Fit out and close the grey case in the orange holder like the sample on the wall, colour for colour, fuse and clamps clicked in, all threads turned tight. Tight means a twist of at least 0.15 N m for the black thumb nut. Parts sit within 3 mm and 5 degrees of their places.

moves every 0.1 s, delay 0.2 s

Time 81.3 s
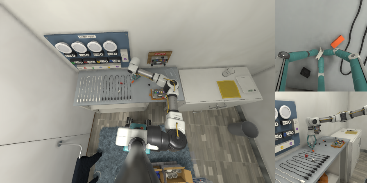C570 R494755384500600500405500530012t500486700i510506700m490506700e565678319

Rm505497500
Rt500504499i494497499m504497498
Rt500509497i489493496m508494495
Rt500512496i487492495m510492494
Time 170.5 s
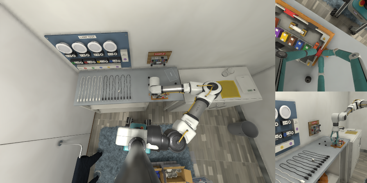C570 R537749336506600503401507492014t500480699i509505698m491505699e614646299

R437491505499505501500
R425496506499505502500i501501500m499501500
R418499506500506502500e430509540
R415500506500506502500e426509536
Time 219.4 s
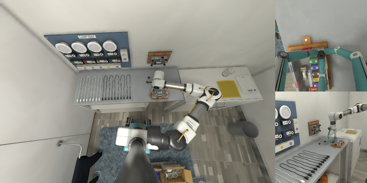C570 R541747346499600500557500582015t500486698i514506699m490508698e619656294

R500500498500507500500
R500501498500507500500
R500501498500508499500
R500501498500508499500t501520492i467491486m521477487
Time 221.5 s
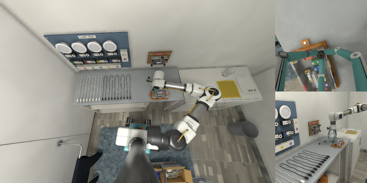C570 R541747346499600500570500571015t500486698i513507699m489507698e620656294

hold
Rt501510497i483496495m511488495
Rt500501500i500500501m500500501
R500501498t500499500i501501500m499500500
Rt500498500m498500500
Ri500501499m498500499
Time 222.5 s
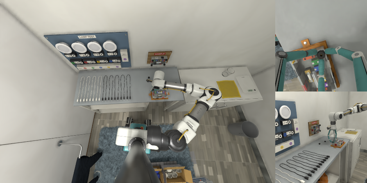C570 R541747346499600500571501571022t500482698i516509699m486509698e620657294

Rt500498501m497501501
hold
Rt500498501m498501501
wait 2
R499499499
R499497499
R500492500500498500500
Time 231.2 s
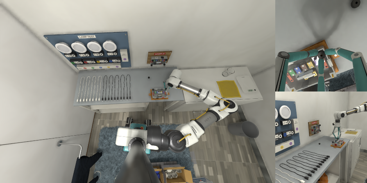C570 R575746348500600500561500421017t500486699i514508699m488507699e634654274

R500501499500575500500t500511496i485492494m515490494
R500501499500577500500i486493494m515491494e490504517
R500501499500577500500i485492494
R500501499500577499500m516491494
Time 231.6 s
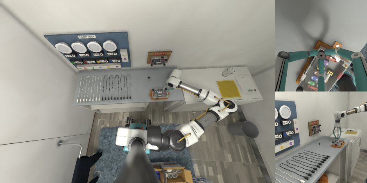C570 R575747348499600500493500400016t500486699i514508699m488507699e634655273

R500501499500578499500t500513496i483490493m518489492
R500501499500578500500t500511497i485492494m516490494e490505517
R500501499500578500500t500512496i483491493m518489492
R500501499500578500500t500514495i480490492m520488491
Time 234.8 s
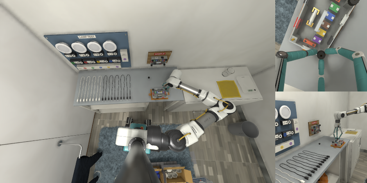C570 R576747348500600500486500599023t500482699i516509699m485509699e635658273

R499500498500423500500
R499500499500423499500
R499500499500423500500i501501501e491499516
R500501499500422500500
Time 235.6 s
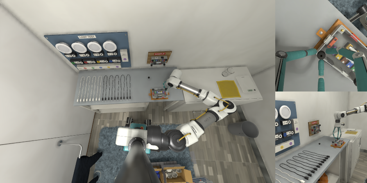C570 R576747348500600500405499467026t500481699i517510700m484510699e634656273

R500500498500423499500e490499518
R500500498500423499500
R499500499500422499500t500502500i497498500m502499500
R499500499500422500500t500504500i495497500m504498500e491499516
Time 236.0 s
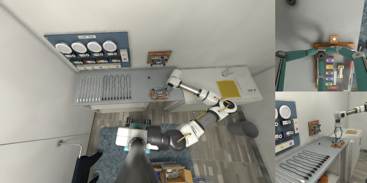C570 R576747348500600500464500407026t500481699i517510700m484510699e634655273

R499501498500426500500
R499501498500447500500t500504500i495497500m504497500
R499501498500471500500t500503499i495497498m505497498
Rt500509497i488492495m512494495
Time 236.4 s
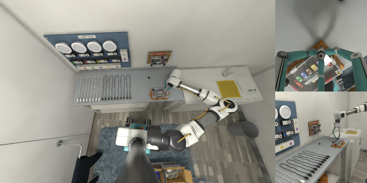C570 R576747348500600500547500412020t500484699i513508700m486508700e634654274

Rt500514494i481487491m520490491
Rt500516494i480487490m521490491
Rt500515495i481487491
R499500498500513500500
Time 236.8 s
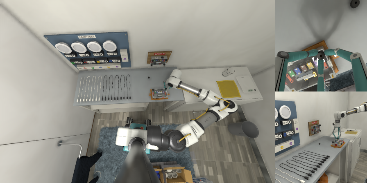C570 R576747348500600500561500421016t500485698i512508699m487507699e634654274

R499500498500536500500e492501514
R499500498500558500500i481487491
R500500499500571500500
R500500499500576500500e490504517
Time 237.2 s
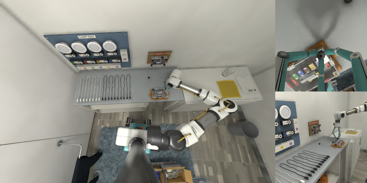C570 R576747348500600500542500409016t500486698i513506699m488508699e634654273

R500500499500577499500i479489491m518488492
R499500499500577499500
R499500499500577499500
R499500499500578500500e491503516
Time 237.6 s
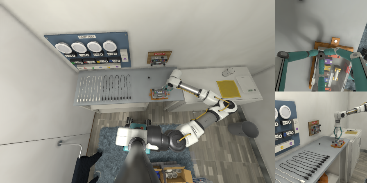C570 R576747348500600500460500408016t500486698i513506699m488508699e634655273

R499500498500578500500
R500500498500578500500
R500500498500577500500i478490491m518488492
R500500499500577500500e491506515
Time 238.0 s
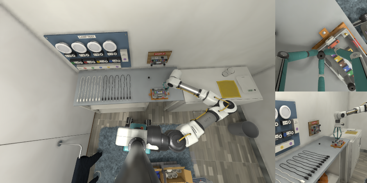C570 R576747348500600500404500472016t500486698i513506699m488508699e634655273

R499500499500577500500
R499500499500578500500e490503517
R499500499500578500500
R500500499500578500500
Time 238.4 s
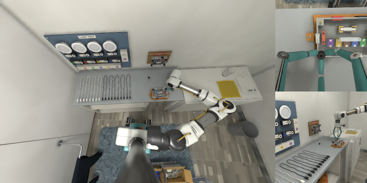C570 R576747348500600500417500556016t500486698i512507699m488507699e635657273

R500500499500578500500e490505517
R500501498500578500500
R500500498500577500500
R500500498500577500500e491505515
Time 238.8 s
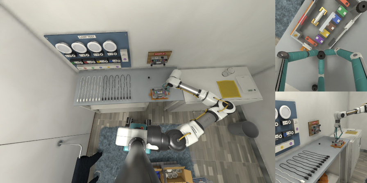C570 R576747348500600500491500600016t500486698i512507699m488507699e634658273

R500500498500577500500
R500500498500578500500
R500501498500578500500e490505517
R500501498500578500500t500507498i489494496m509494497
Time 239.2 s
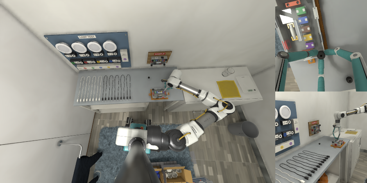C570 R576747348500600500570500571016t500486698i512507699m488507699e635659273

R500500498500578500500t500501500i500500501m500500501
R500500498500551500500t500499500i501501500m499501500
R499501498500505500500t500499500i501501500m499501500
R499501499500461500500t500499499i501502499m498501499e490499518
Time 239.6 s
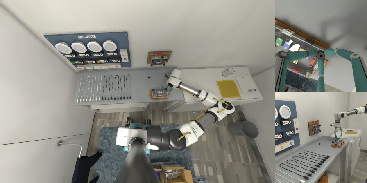C570 R576747348500600500600500491018t500484699i514507700m487508699e635660272

R499501499500435500500
R499500499500426500500
R499500499500424500500
R499500498500423499500e491500516
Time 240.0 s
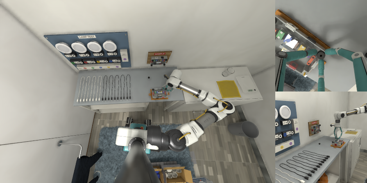C570 R576747348500600500596500528022t500483698i515509699m485509699e635659273

R499500498500423499500
R499500498500422500500e491498516
R499500498500422500500t500500501i501500500
R499500499500423500500t500499501m499500501e492498515
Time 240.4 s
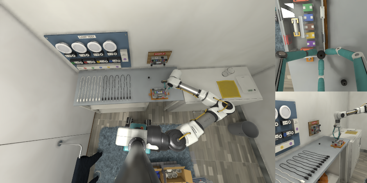C570 R576747348500600500540500592022t500483698i515509699m485509699e635659273

R500500499500423500500i501500500
R500500499500423500500t500499500
R499500499500422500500i501500500e492498515
R499500498500422500500t500499500
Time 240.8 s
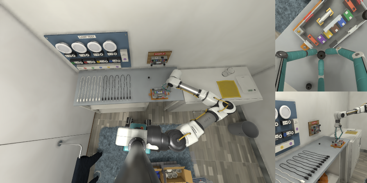C570 R576747348500600500455500589024t500482699i516509699m484509699e635657273

R499500498501423500500
R499500499501423499500e491499516
R499500499501423499500
R499500499500422499500
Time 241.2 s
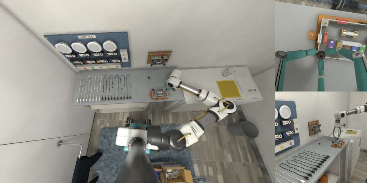C570 R576747348499600500403499522025t500481699i517509699m484509700e635657273

R499500498500422500500e491499516
R500501498500423500500
R500500499500423500500
R500501498500423499500e491499516
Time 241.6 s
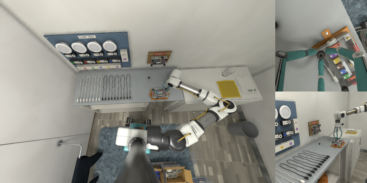C570 R576747348500600500421500439025t500481699i517509699m484509700e634656273

R499500499500423499500
R499500499500423500500t500504500i496498500m504498500
R499500499500423500500e491499516
R499501498500435500500t500504500i496498500m504498500
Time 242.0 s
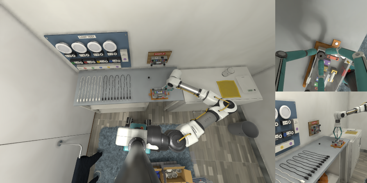C570 R576747348500600500496500400025t500481699i517509699m484509700e634655274

R499501498500459500500t500499500i496498500m500500499
Rt500501500i499499500m503499499
R500501498500494500500t500507498i492494497m510495497
Rt500513496i486490494m516492495
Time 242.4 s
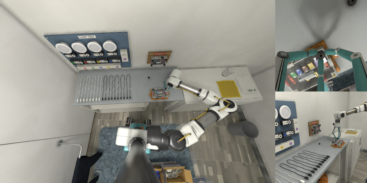C570 R576747348500600500558500419020t500483699i513508700m485508700e634654274

hold
R499500499500504500500
R499500499500524500500
R499500499500548500500e491503516
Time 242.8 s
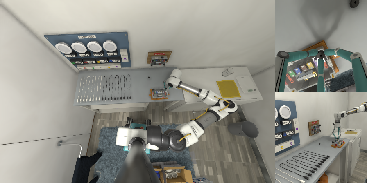C570 R576747348500600500560500420017t500485699i512508699m487507699e634654274

R499500499500566500500
R499500499500574499500
R499500499500576499500i485492494m512490495e490504517
R499501499500577499500
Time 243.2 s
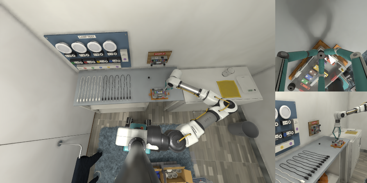C570 R576747348499600500513500401016t500485699i513506699m488508699e634654274

R499500499500577500500
R499501499500577500500e492504514
R500500499500578500500
R500500499500578500500i484492493m513490494
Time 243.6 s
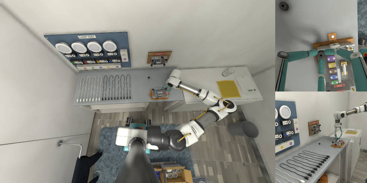C570 R575747348500600500432500426016t500485699i513507699m488507699e634656274

R500501499500578500500e490504517
R500501499500577500500t500513495i482491492m515489493
R499500499500577500500t500515495i480489492m517487493
R499500499500577500500i479488491m518487492
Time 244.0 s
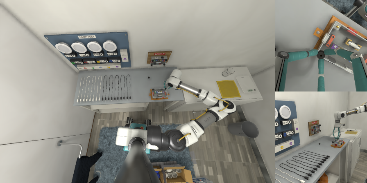C570 R576747348500600500400499506016t500485699i513507699m488507699e634656273

R500500499499578500500t500514495i481490492m516488493e491505516
R500500499499578500500t500512496i483491493m514489494
R500500499500578500500t500511497i484492494m513490495
R500500498500577499500t500513496i482490493m515489494e492504514
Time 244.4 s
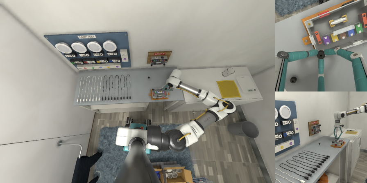C570 R576747348500600500440500580016t500485699i513507699m488507699e634657273

R500501498500577500500t500512496i484492494m512490495
R500501498500577500500
R499501498500578500500e491506515
R499500498500578500500
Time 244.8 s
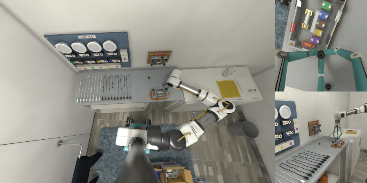C570 R576747348500600500524500597016t500485699i513507699m488507699e634658273

R499501498500577500500e490504517
R499501498500577500500t500510497i487493495m510492496
R499500498500577500500t500503499i496497499m504497499
R499500498500570500500t500499500i501500500m499500500
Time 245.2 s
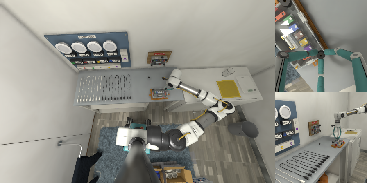C570 R576747348500600500590500544016t500485699i513507699m488506699e635659273

R499501498500529500500t500499500i501501500m499501500e490503517
R499501499500482500500t500498500i501501500m498501500
R499501499500445500500t500498500i501501500
R499500499500430500500i501501500e491500516
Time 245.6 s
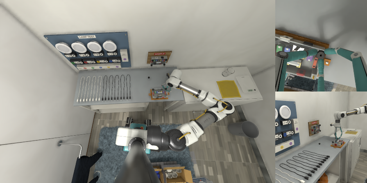C570 R576747348500600500599500484020t500483699i515508699m486508700e635660273

R499500499500425500500
R499500499500423500500t500501500m498501500e490498518
R499500499500423500500t500501500i501501500
R499500499501423500500t500500501
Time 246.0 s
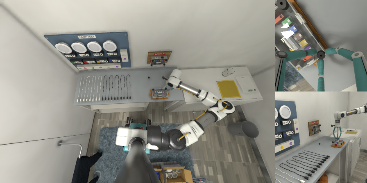C570 R576747348500600500582500557023t500481699i516509699m485508700e634659273

R499500498501423500500e490499517
R500500498501422500500t500499500
R500500498500422499500
R500501498500423499500
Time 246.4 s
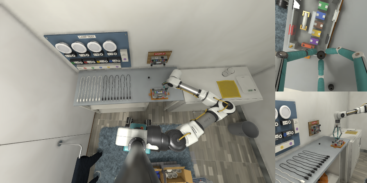C570 R575747348500600500509500600025t500481700i517509700m484509700e634658273

R499501498500423499500e490498518
R499501499500423500500
R499500499500423500500
R499500499500423500500
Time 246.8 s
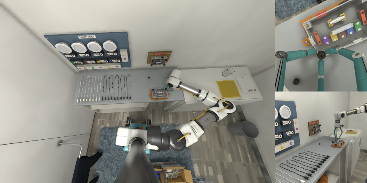C570 R576747348500600500429500570025t500481699i517509700m484509700e634657273

R499500498500423500500e491498516
R499500498500422500500
R499500499500422500500
R499501499501423499500
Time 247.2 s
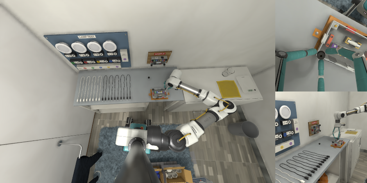C570 R576747348499600500400499491025t500481699i517509700m484509700e634656273

R500501499501423499500e491499516
R500501498501423500500
R500500498500423500500
R499500498500423500500e490499517
